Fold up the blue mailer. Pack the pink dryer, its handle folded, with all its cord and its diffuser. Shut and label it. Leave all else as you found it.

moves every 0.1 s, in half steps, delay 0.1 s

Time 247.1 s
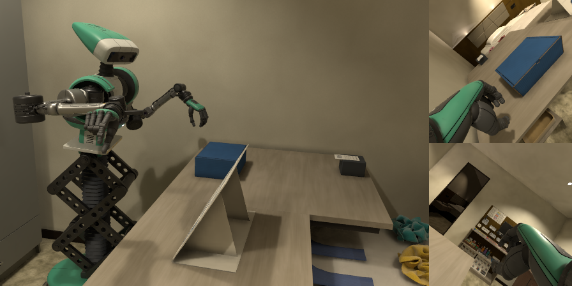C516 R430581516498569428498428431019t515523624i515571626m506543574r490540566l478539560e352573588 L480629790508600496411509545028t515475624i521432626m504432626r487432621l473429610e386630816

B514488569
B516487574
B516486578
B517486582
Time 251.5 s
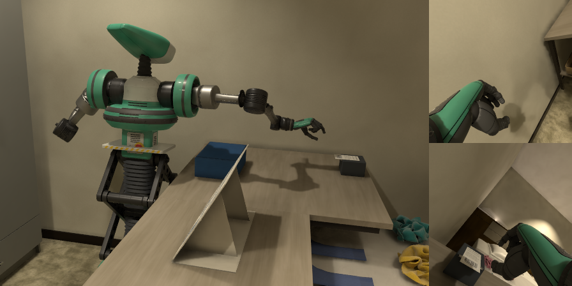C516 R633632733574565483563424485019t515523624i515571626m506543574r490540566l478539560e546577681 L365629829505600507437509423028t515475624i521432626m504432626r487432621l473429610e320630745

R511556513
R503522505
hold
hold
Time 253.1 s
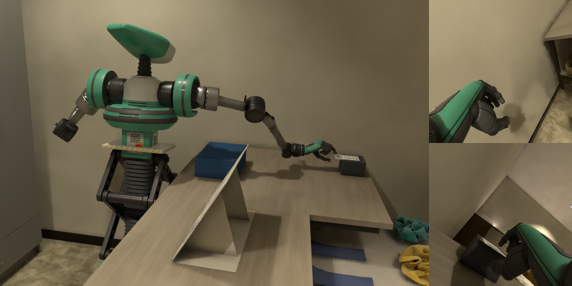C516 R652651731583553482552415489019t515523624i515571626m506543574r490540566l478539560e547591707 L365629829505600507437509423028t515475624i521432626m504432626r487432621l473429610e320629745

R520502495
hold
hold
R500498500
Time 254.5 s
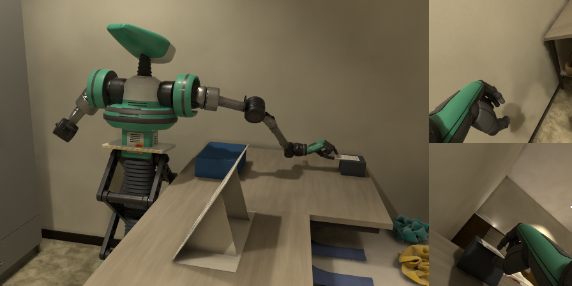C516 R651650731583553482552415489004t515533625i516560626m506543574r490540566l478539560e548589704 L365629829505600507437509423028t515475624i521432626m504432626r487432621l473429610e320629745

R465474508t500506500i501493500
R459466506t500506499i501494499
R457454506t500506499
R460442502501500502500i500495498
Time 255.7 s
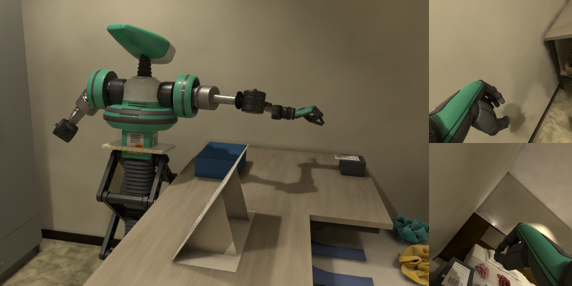C516 R631603730575564484563423487000t515540624i517551625m506543569r490541561l479540555e539575666 L365629829505600507437509423028t515475624i521432626m504432626r487432621l473429610e320630745

R474382487503500511500i501496499
R474382487503500513500i501496499
R474382489503500513500t501504499e500502500
R475390492501500511500e506508508
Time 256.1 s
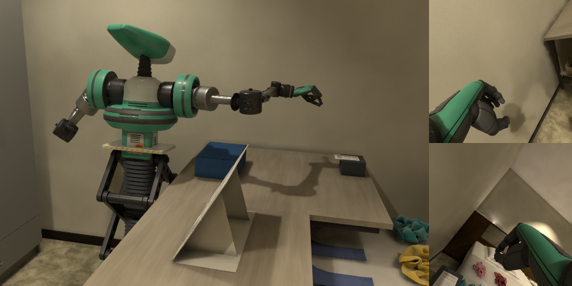C516 R626579728569571485569429485000t515540624i517551625m506543568r490541561l479540555e537574663 L365629829505600507437509423028t515475624i521432626m504432626r487432621l473429610e320630745

R483428494500500506500i500498499e506506508
Rt500504499i500500499m500500501r500500501l500500501e503498505
R500498498t500504499i500501500m500500502r500500502l500499502
Rt500503499m500500503r500500503
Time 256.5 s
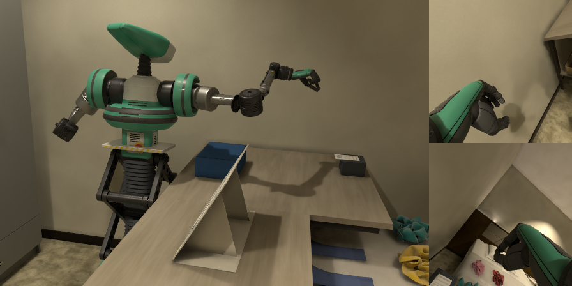C516 R623567727566573486572432485000t515539625i517550625m506543569r490541562l479540556e537575664 L365629829505600507437509423028t515475624i521432626m504432626r487432621l473429610e320630745

Rm500500503l500499502
hold
hold
Rt500504499m500500501
hold
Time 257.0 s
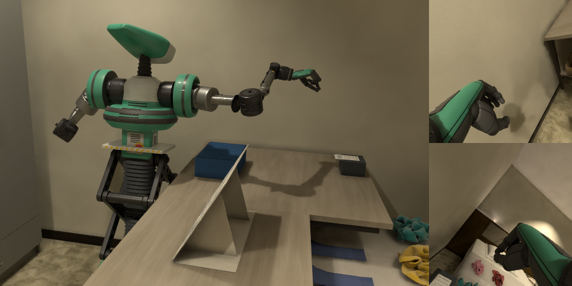C516 R623567727567573486572432485000t514538625i517550625m506543573r490541564l478539558e537575664 L365629829505600507437509423028t515475624i521432626m504432626r487432621l473429610e320630745

hold
R500500500
hold
hold
hold
hold
Rt500503499i500502500
hold
hold
hold
Rt500504499i500501500
hold
hold
hold
Ri500502500
hold
hold
Rt500503499
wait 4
Ri500501500m500500499
hold
R501514502i500502500
R511562507499500496500t500496500i499509502m500500501
R518608511500500494500t500487500i498519502m500500502r500499501l501500501
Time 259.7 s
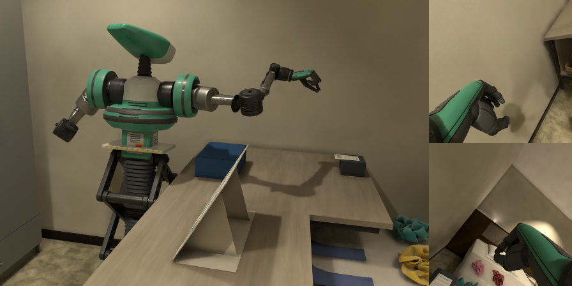C516 R623572727567573485571431485000t514538625i518550625m506543572r490541564l478539558e537574663 L365629829505600507437509423028t515475624i521432626m504432626r487432621l473429610e320630745

R523632514500500494500t500482499i498519500r500500502l501500502
R523634516500500494500i498519499r500500502
R521634516498500493500t500492500i499511499l500500501
R521634516498500493500t500498500i499506500e519510532
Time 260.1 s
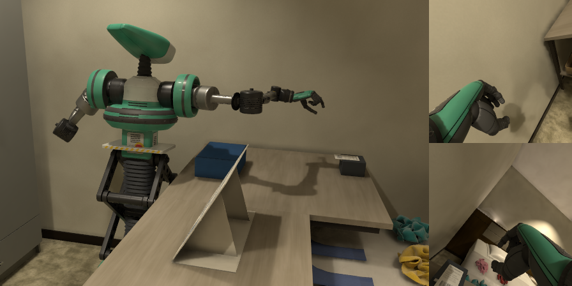C516 R629602730571569484567427486023t514520624i516573626m506543574r490541566l479539560e538574665 L365629829505600507437509423028t515475624i521432626m504432626r487432621l473429610e320630745

R521632516500500494500
R521632516500498494500
R519634515499498496500t501501500
R521628514500500494500
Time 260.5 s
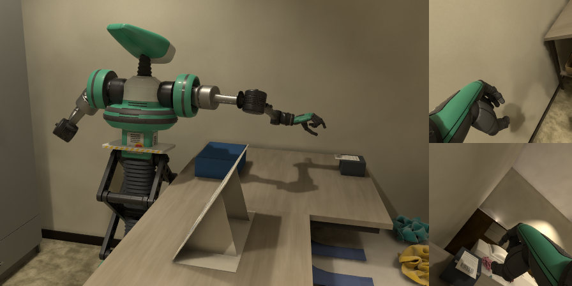C516 R633629733574566484564425486022t515521624i515574626m506543574r490541566l479539560e544577676 L365629829505600507437509423028t515475624i521432626m504432626r487432621l473429610e320630745

R529610509498500491500
R534592503497500487500
R540572496496500484500
R543556494496500484500
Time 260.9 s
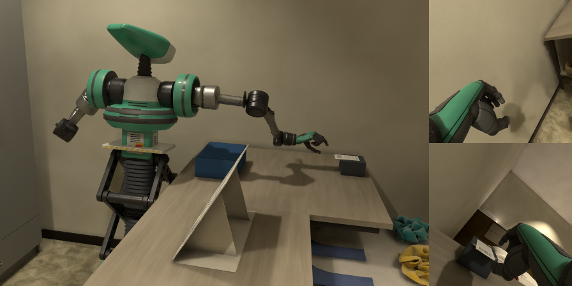C516 R641647733580558483556418488022t515522624i515574626m506543574r490541566l479539560e548582693 L365629829505600507437509423028t515475624i521432626m504432626r487432621l473429610e320630745

R545538493497500487500
R541522492500500492500
R539510492t500501500
R537504491
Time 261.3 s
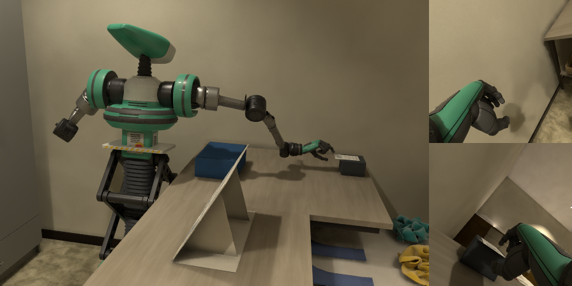C516 R650651731583553483552415489021t515522624i515574626m506543574r490541566l479539560e548589704 L365629829505600507437509423028t515475624i521432626m504432626r487432621l473429610e320630745

R537502491
R531500491
R517500496
hold
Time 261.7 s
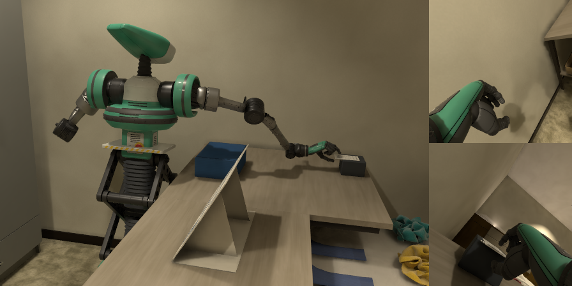C516 R655651730583553483552415489021t515522624i515574626m506543574r490541566l479539560e547592708 L365629829505600507437509423028t515475624i521432626m504432626r487432621l473429610e320630745

hold
R500498500
hold
Rt500502501i500496500
Rt500504501i500495500
Rt500504500i500495500
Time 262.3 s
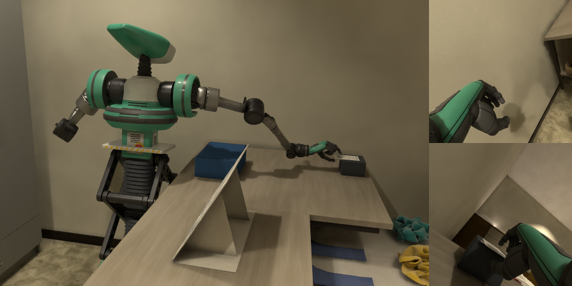C516 R655651730583553482552415489018t515524625i515571626m506543574r490541566l479539560e547593708 L365629829505600507437509423028t515475624i521432626m504432626r487432621l473429610e320630745

Rt500506500i500495500
Rt500506500i500495500
Ri500495500
Rt499505500i500495500
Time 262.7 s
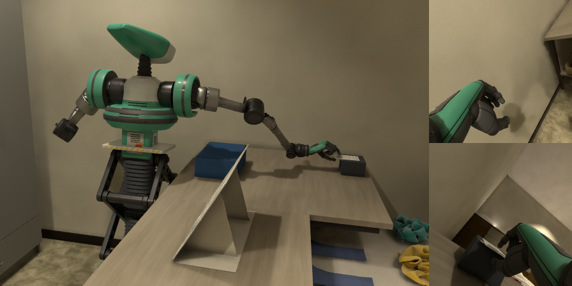C516 R655651730583553482552415489010t515530625i515566626m506543574r490541566l479539560e547593708 L365629829505600507437509423028t515475624i521432626m504432626r487432621l473429610e320630745

Rt499505500i500495500
Rt500506500i501494500
Rt500506500i500494500
Rt500506500i500494500
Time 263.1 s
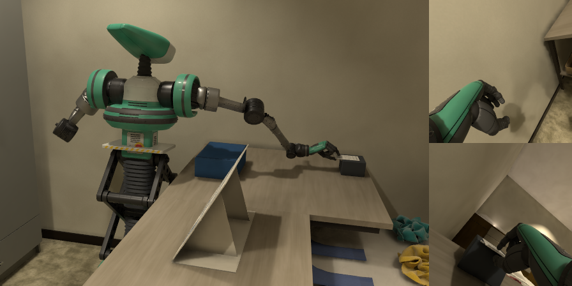C516 R655651730583553482552415489001t515536625i516560626m506543574r490541566l479539560e547593708 L365629829505600507437509423028t515475624i521432626m504432626r487432621l473429610e320630745

Rt500506500i501494500
Rt500503499i501496499
Rt501508497i502491497m500500499r500500499l500500499
Rt501512495i502487494m500500497r500500497l501500497
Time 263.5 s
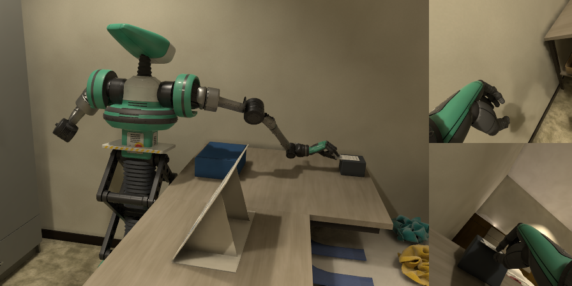C516 R655651730583553482552415489000t515539625i516556627m506543574r490541566l479539560e547592708 L365629829505600507437509423028t515475624i521432626m504432626r487432621l473429610e320630745

Rt501515494i502487494
Rt501514495i502487494m500500497r500500497
Rt501510496i502485494m500500497r499500497l501500497
R498502500t501509497m500500497
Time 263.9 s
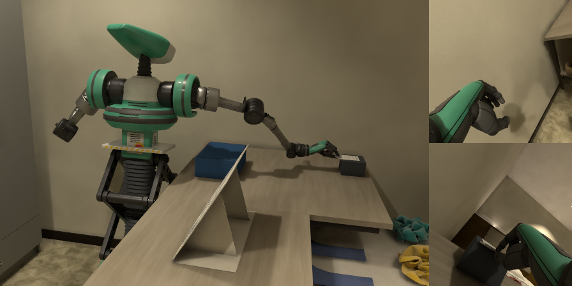C516 R655650730583553482552415489000t515543623i516556626m506543570r491541563l479539557e547593708 L365629829505600507437509423028t515475624i521432626m504432626r487432621l473429610e320630745

R498498500m500500497r500500497
R496496501m500500497r500501497l500500498
R491494502m500500497l500500498
R484494504500500500500
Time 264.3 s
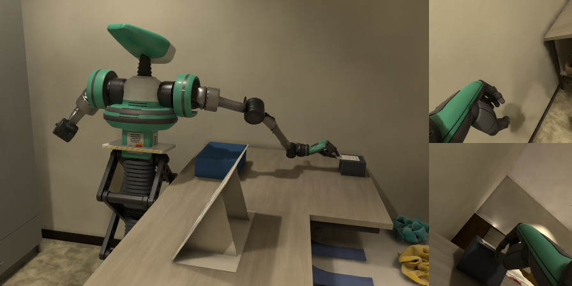C516 R655650730583553482552415489000t516542624i516555626m506544566r490541559l479539554e547591707 L365629829505600507437509423028t515475624i521432626m504432626r487432621l473429610e320630745

R476494506m500500497r500501497l500501498
R469490509
R470486505t500510496m500501498
R467480506r499501499l500501499
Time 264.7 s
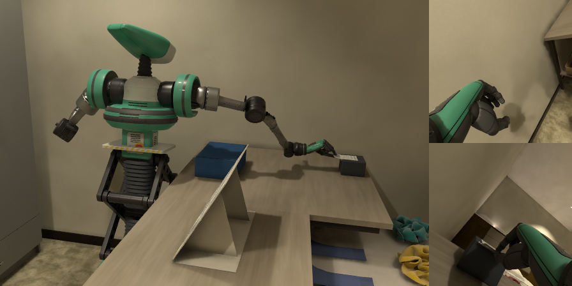C516 R650648731583553482552415489000t516542624i516553625m506544564r490542556l479540551e548588703 L365629829505600507437509423028t515475624i521432626m504432626r487432621l473429610e320630745

R463472507t500511496m500501499
R459458506t500510496l500501500
R458448504
R463426499501500504500
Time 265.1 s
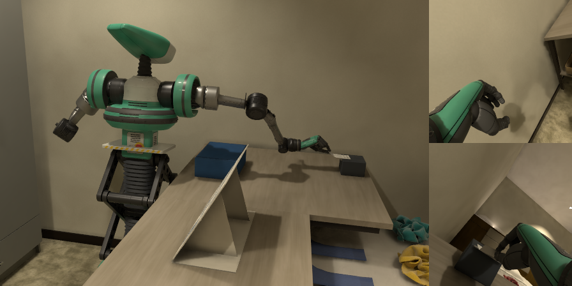C516 R643642732583553482552415489000t515542624i516553625m506545563r490543556l478541551e548582693 L365629829505600507437509423028t515475624i521432626m504432626r487432621l473429610e320630745

R469402494502500509500
R474382487501500511500
R475378485501500511500
R475378485503500511500e470484424
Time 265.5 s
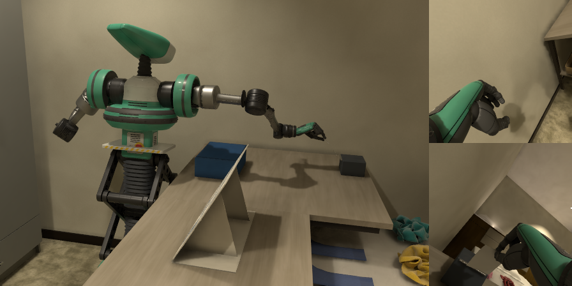C516 R636623732579558483557419488000t515542624i516553625m506545563r489543556l478541551e544575676 L365629829505600507437509423028t515475624i521432626m504432626r487432621l473429610e320630745

R474378487503500511500e472492439
R474380487503502511500e473496446
R474380487501500513500
R474380487501500513500
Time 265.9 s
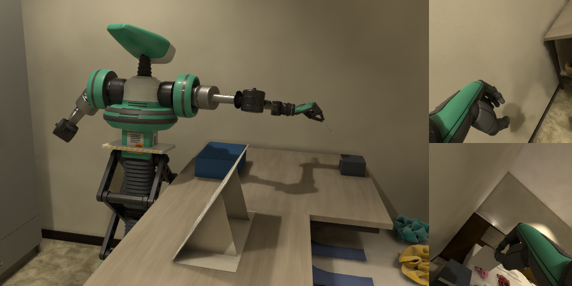C516 R630599729574565484564424486000t515542624i516553625m506545563r489543556l478541551e538574665 L365628829505600507437509423028t515475624i521432626m504432626r487432621l473429610e320629745

R474382489501500511500
R474382489503502511500
R474384489503500511500
R482414491502500509500
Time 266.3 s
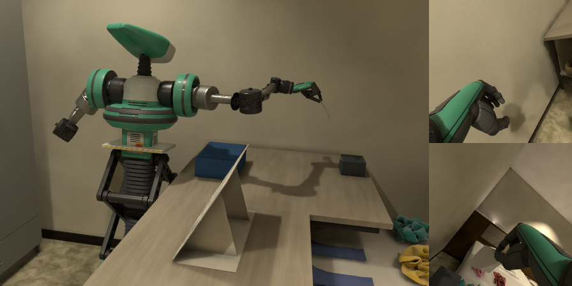C516 R624575727569571485570430485000t515542623i516553625m506545563r489543556l478541551e537573663 L365629829505600507437509423028t515475624i521432626m504432626r487432621l473429610e320629744

R491460496
R500492500
hold
hold
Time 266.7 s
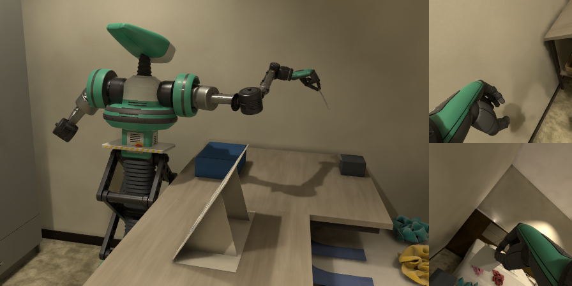C516 R623567727567573486572432485000t515542623i516553625m506545563r489543556l478541551e537573663 L365629829505600507437509423028t515475624i521432626m504432626r487432621l473429610e320629744

hold
B499501496
B498502489
B497504481
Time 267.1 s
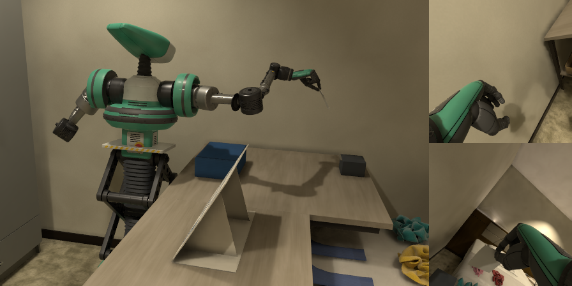C516 R623567724567573485571432484000t515542623i516553625m506545563r489543556l478541551e536573661 L366629830505600507436509424028t515475624i521432626m504432626r487432621l473429610e320629745

B495505475
B494506468
B493508460
B492509453
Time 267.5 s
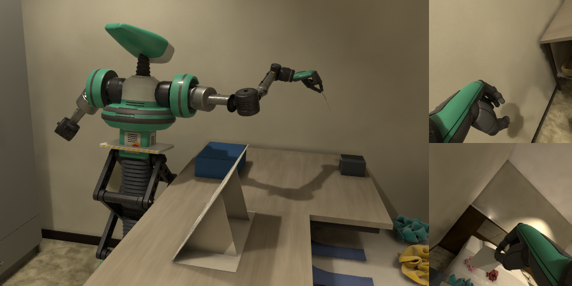C516 R621567708565573480570432479000t515542623i516553625m506545563r489543556l478541551e529573650 L373629831506600507431509428028t515475624i521432626m504432626r487432621l473429610e321629752

B490511447
B489512442
B488513436
B488514431
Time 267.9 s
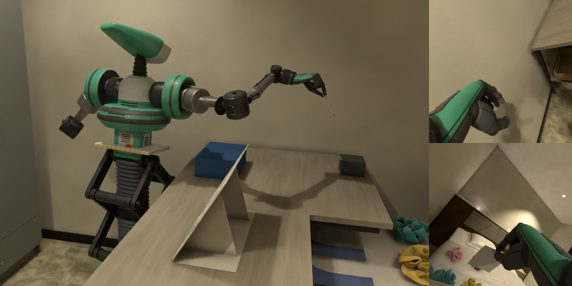C516 R612567669561573469565432467000t515542623i516553625m506545563r489543556l478541551e513573630 L389629835507600505419509441028t515475624i521432626m504432626r487432621l473429610e324629765

B487515426
B486516422
B485516418
B485518415
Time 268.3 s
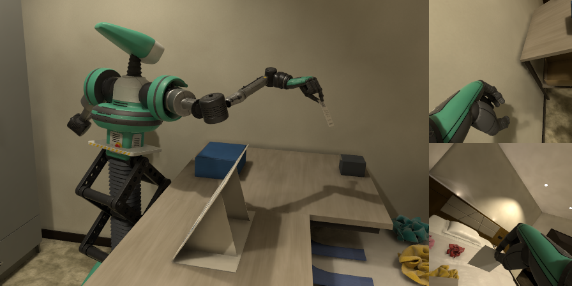C516 R596567631554573458558432455000t515542623i516553625m506545563r489543556l478541551e487573608 L407629835508600504410509458028t515475624i521432626m504432626r487432621l473429610e332629780

B485518412
B485519411
B484519409
B484519409
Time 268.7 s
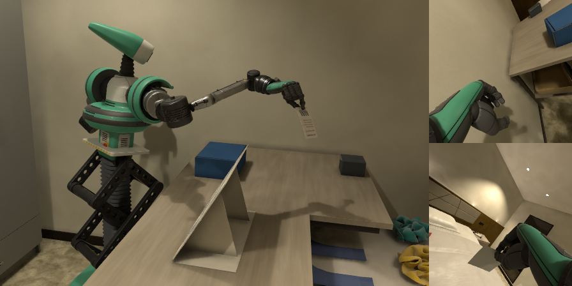C516 R563567586542573446545432443000t515542623i516553625m506545563r489543556l478541551e452573591 L431629830508600502402509481028t515475624i521432626m504432626r487432621l473429610e344629796

B484518409
B484519410
B484519410
B485518412
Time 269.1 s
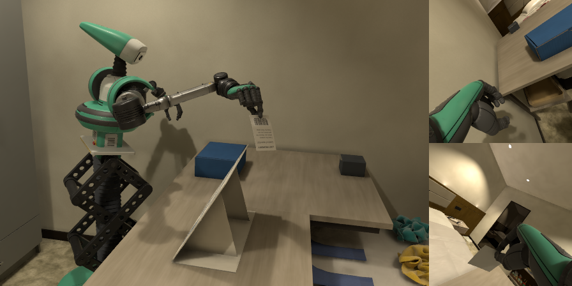C516 R519567549527573437529432433000t515542623i516553625m506545563r489543556l478541551e412573582 L453629819509600500401509506028t515475624i521432626m504432626r487432621l473429610e360629808

B486517414
B486517418
B486516421
B486515425
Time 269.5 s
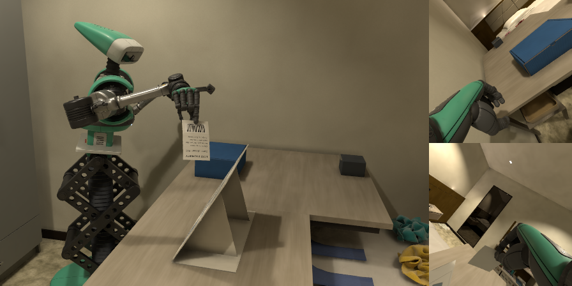C516 R465567525510573432511432428000t515542623i516553625m506545563r489543556l478541551e376573583 L472629802508600497406509532028t515475624i521432626m504432626r487432621l473429610e377629815

B487514429
B488514435
B490512440
B491511446
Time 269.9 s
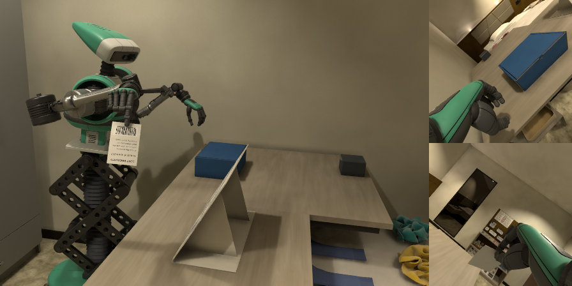C516 R428567517498573432498432427000t515542623i516553625m506545563r489543556l478541551e347573591 L481628789508600496413509548028t515475624i521432626m504432626r487432621l473429610e392629818

B491509452
B492508459
B494507466
B495506473
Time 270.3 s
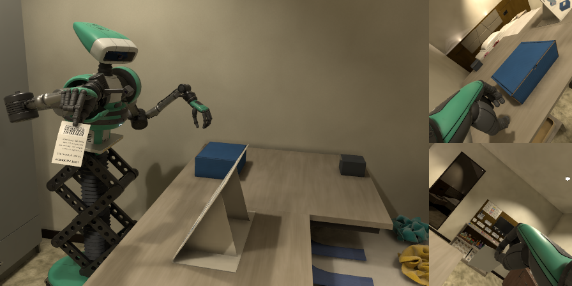C516 R399567515489573433489432428000t515542623i516553625m506545563r489543556l478541551e330573598 L487629778507600495419509559028t515475624i521432626m504432626r487432621l473429610e401629818

B496504480
B497502487
hold
hold
